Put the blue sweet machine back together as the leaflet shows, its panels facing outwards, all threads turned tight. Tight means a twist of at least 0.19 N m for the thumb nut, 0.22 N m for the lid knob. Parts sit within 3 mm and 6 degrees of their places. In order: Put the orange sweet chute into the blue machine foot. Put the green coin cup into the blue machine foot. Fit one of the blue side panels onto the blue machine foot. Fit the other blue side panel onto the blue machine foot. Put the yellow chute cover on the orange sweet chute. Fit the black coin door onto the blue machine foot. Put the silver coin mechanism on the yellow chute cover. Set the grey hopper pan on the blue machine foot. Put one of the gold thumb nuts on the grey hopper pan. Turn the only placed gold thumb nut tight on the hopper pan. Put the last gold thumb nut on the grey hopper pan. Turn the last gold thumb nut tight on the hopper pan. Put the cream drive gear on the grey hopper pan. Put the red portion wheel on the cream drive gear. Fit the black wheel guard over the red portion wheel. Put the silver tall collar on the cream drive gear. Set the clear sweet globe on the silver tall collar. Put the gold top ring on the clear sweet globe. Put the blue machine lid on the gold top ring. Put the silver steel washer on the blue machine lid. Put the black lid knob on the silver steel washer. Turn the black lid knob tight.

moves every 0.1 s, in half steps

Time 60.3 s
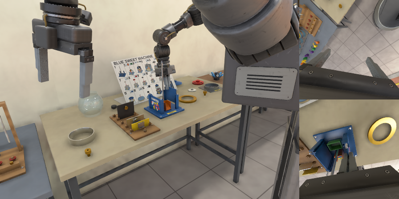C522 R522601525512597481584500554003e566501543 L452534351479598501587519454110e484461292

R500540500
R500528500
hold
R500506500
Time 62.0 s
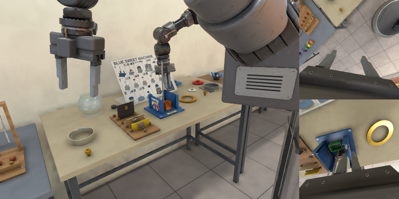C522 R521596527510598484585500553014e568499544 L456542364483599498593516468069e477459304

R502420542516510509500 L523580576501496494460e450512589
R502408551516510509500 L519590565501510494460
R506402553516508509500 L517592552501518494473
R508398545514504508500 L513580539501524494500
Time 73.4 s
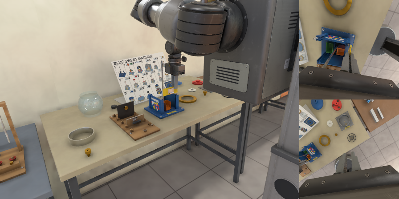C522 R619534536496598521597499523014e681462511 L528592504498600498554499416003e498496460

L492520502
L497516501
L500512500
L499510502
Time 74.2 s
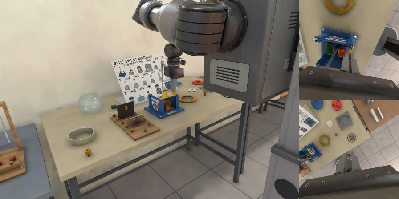C522 R619534536496598521597499523014e681462511 L527596506498600497554499416003e499499461

L504504497
L505506496
L502508496502500496500
L498510499503500495500
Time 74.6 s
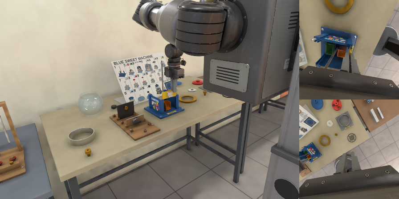C522 R619534536496598521597499523014e681462511 L527597505497600498554500416003e499499461

hold
hold
hold
hold
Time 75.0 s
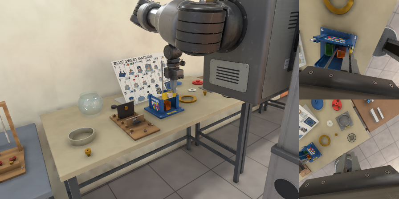C522 R619534536496598521597499523014e681462511 L527598505500600499554499416003e497500460

L500524500
L500546500
L501566498
L500566500
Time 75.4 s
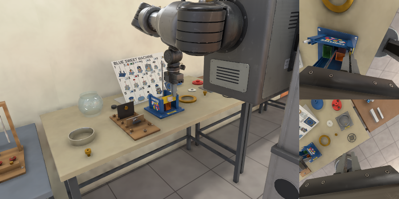C522 R619534536496598521597499523014e681462511 L527605505499600499554499416003e498505461

L500564500
L500556500
L501542498
L500528500
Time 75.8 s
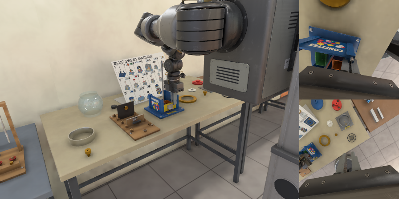C522 R619534536496598521597499523014e681462511 L527616505499600499554499416003e500513462

hold
L500506500
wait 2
L500504500500500500511
hold
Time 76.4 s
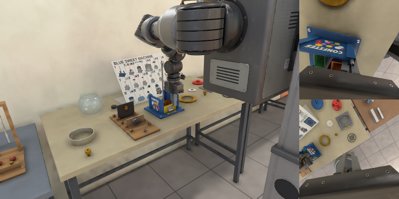C522 R619534536496598521597499523014e681462511 L527617505499600499554500416003e500514462

hold
hold
hold
hold
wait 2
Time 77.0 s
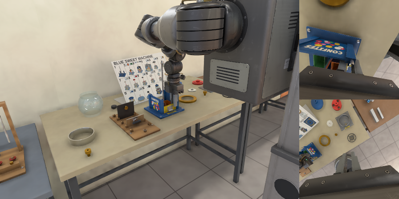C522 R619534536496598521597499523014e681462511 L527617505499600499554500416014e500514462

L500484500
L501466498
L506448489
L512442482
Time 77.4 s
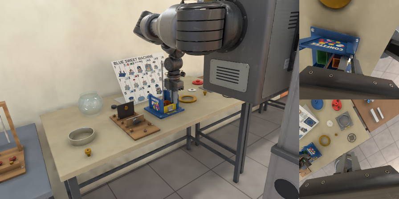C522 R619534536496598521597499523014e681462511 L527612505499600499554500416014e499510461

L517434473
L516434470
L507440465496500503500
L494452460495500504500
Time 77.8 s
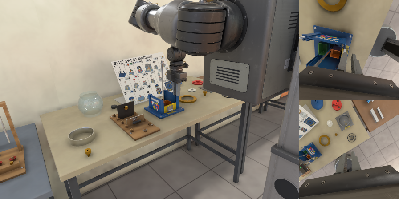C522 R619534536496598521597499523014e681462511 L530599499499600499554500416014e495500460

L474460447494500506500
L455466437494500506500
L432470432494500506500
L414478436494500506500
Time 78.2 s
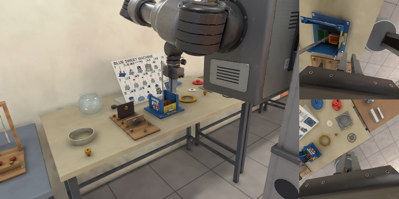C522 R619534536496598521597499523014e681462511 L522591488494600496554500416014e486493454

L400486449494500506500
L394492465497500505500e441480457
L391500487497500505500e452486463
L391506505497500505500
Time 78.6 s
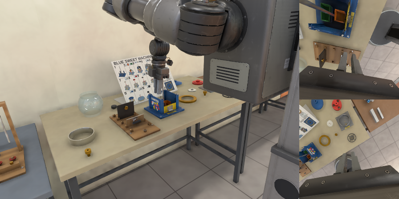C522 R619534536496598521597499523014e681462511 L502589480491599494554500416014e474488446

L394512527495500504500
L398516545497500505500
L408522562496500507500
L420524568495500509500
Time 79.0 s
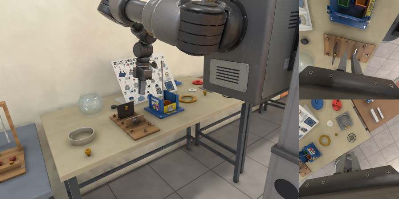C522 R619534536496598521597499523014e681462511 L482591488487599491554499416014e472491445

L440522561495500509500
L459518546498500508500
L479512527
L492506511
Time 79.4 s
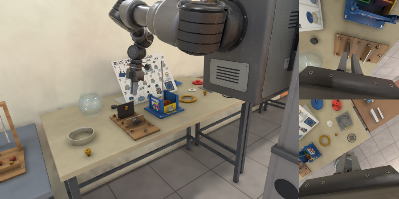C522 R619534536496598521597499523014e681462511 L473595498483598489554500416014e479497451

L496504503
L500504500499500502500
hold
L502502501
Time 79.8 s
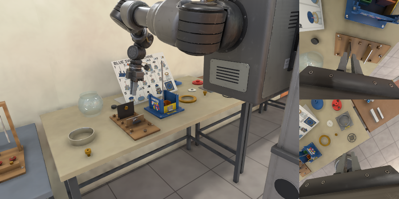C522 R619534536496598521597499523014e681462511 L472595498482598488554500416014e480497452

hold
hold
hold
L490512493501500498510
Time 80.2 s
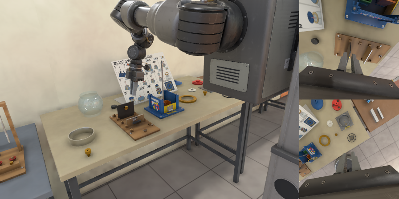C522 R619534536496598521597499523014e681462511 L472595498482598488554500416014e480497452

L480522487e474520486
L473530483e470526484
L475530484
L482532488
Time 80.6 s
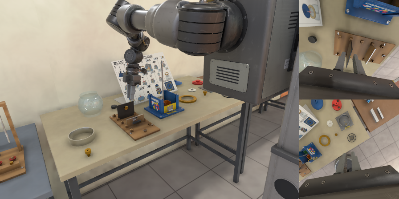C522 R619534536496598521597499523014e681462511 L468600496483598489554500416024e476501450

L487534491
L494536494e492530498
L496534498e494534499
L498524499e496524500
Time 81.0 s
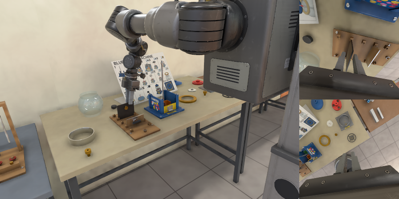C522 R619534536496598521597499523014e681462511 L466606494483598489554500416024e474507449

Le496514500
hold
hold
hold
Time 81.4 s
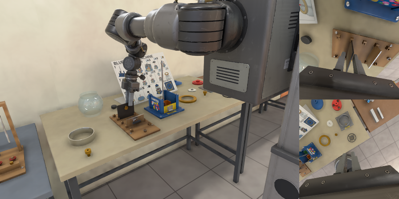C522 R619534536496598521597499523014e681462511 L466607494483598489554500416024e474509449

L500502500500500500476
hold
hold
hold
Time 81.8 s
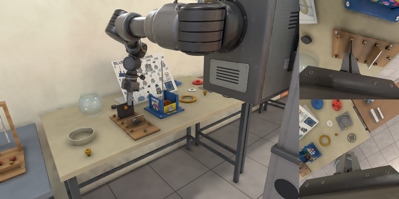C522 R619534536496598521597499523014e681462511 L466607494483598489554500416004e474509449

hold
hold
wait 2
L500484500
L500468500500498500500
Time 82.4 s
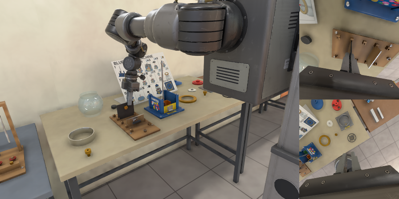C522 R619534536496598521597499523014e681462511 L466607494483598489554500416003e474508449

L501454498500486500500
L502456496500472500500
L504464497500452500500
L504472497500436500500e514492508
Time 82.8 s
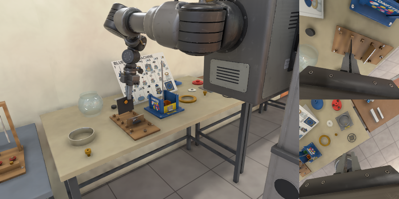C522 R619534536496598521597499523014e681462511 L466598494485598486568500427003e474504448

Re500500500 L505476498500426500500e520492513
L507476499499424502500e520488513
L510474503500424500500e517486511
L509480500500426500500e514490508
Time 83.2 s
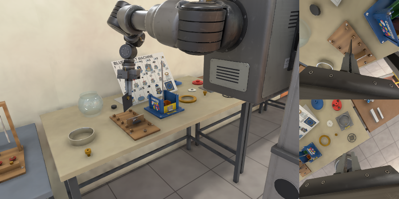C522 R619534536496598521597499523014e681462511 L468593494494598480595500470003e477502451

L509476505500426500500e507492504
L511474506500424500500e506486501
L513472509500424500500e504482500
L514472512500424500500e501484498
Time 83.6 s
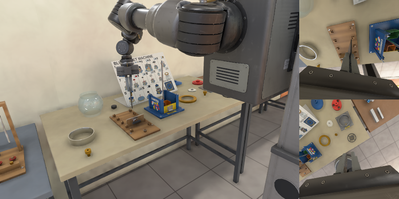C522 R619534536496598521597499523014e681462511 L470588495504598480598500521003e478499451

L517472516500424500500e497484496
L516474517500426500500e496488495
L520472522500424500500e493482492
L522472526500424500500e494488494
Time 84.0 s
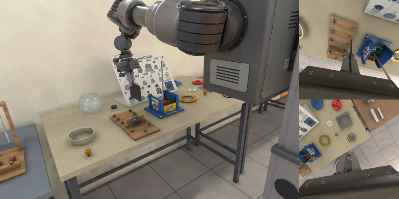C522 R619534536496598521597499523014e681462511 L473582499514598485575500567003e477496450

L527474530500424500500e497490496
L530474537500424500500e497490496
L535478541500424500500e503492499
L538480548500424500500e507494504
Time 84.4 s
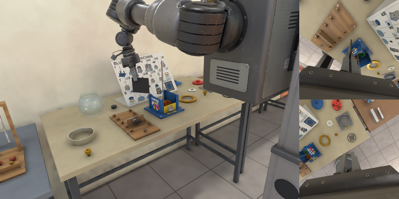C522 R619534536496598521597499523014e681462511 L479577506519598494532500595003e477494449

L546486554500424500500e515502510
L553492558501424498500e522504514
L563506561501424498500
L564518557500426500500
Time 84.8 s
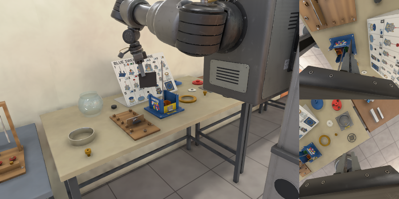C522 R619534536496598521597499523014e681462511 L489575517520598504480500598003e481495452

L558526545500438500500
L546526532500450500500
L527520517500468500500
L512510507
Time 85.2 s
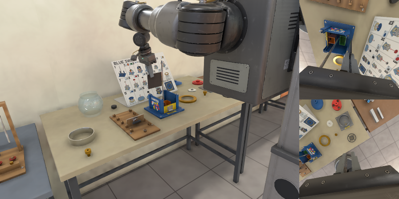C522 R619534536496598521597499523014e681462511 L499579524517598511448500585003e486501455

L502504501500496500500
hold
hold
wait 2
L505510491504500497500
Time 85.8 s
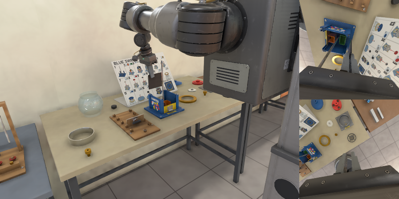C522 R619534536496598521597499523014e681462511 L499580524517598511446500584003e486501456

L509516482505500496500
L508522481504498493500
L505520487503500495500
L504520493
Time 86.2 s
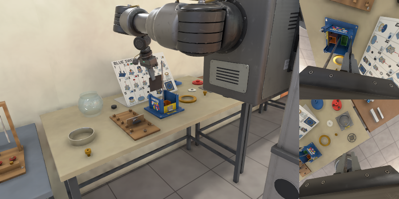C522 R619534536496598521597499523014e681462511 L500583521520597513446500584003e479504452

L503514499
L502510501
L501510498
L500508496
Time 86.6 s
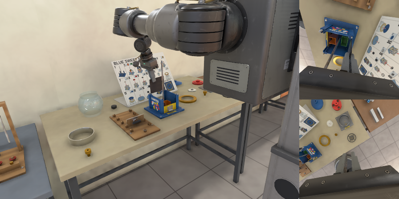C522 R619534536496598521597499523014e681462511 L501585521520597513446499584003e479506452

L499506493
L498506495
L497506496
L497506501
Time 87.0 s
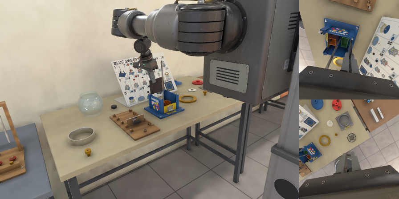C522 R619534536496598521597499523014e681462511 L501586520520597514446499584003e477506451

L496504503
L500506504498500504500
L504508502497500505500
L504506500
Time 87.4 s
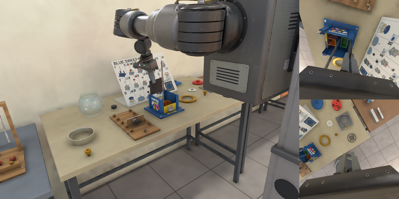C522 R619534536496598521597499523014e681462511 L501587521519597513446499584003e480507453

hold
hold
hold
L500524500
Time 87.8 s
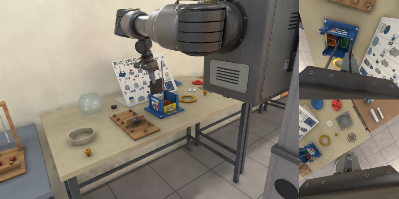C522 R619534536496598521597499523014e681462511 L501587521518598512446499584003e480507453

L500546500
L500566500
L500566500
L500562500
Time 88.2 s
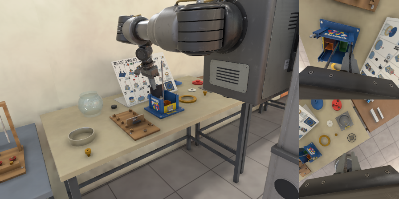C522 R619534536496598521597499523014e681462511 L501598521518598512446500584003e481514454

L501556498
L501542498
L500528500
L500514500500500500500
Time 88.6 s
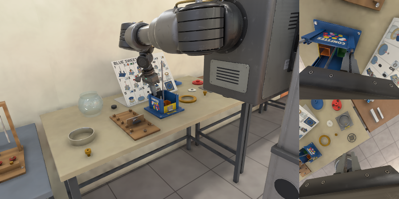C522 R619534536496598521597499523014e681462511 L501606521518598512446499584003e483519454

hold
hold
hold
hold
L498504499500500500511
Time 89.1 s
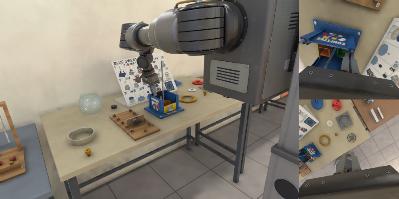C522 R619534536496598521597499523014e681462511 L501607521518598512446499584003e483519454

hold
hold
hold
hold
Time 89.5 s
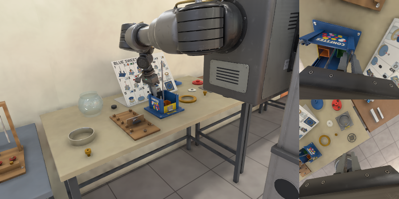C522 R619534536496598521597499523014e681462511 L501607521518598512446499584014e483520454

hold
L497482496500500500506
L494462494
L487448491
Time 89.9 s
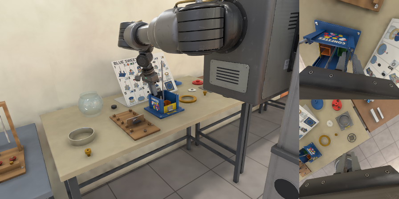C522 R619534536496598521597499523014e681462511 L500603521518598513446499584020e481517453

L483448484e473458488
L476452473e461458479
Re502498501 L467458460497500501500e450462466
L454472439
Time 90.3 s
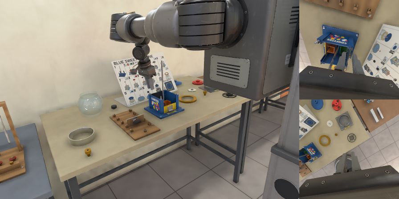C522 R619534536496598521597499523014e681461512 L496594516517598512446499584020e474509449

L445478420497502501500
L440484409499502502500
L441494402
L440500400497500501500
